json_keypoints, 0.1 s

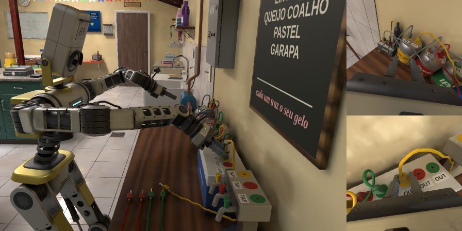R 714 -163 171, 80 -13 -58, -16 -99 1, 27. L 474 328 254, 77 42 -48, 49 -87 1, 32. Base. Camera 619 -1019 553, -10 95 -28, 99 11 2
{"right": {"points": [617.4, -146.8, 240.3, 717.4, -139.8, 170.4, 710.1, -185.9, 170.8]}, "left": {"points": [381.8, 277.2, 311.0, 486.7, 305.6, 254.1, 461.5, 350.6, 253.5]}, "base": [0.0, 0.0, 0.000]}

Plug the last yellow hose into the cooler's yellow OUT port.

{"right": {"points": [619.0, -146.7, 241.7, 719.0, -139.7, 171.7, 711.6, -185.8, 172.2]}, "left": {"points": [381.8, 277.2, 310.9, 486.8, 305.6, 253.9, 461.5, 350.7, 253.3]}}
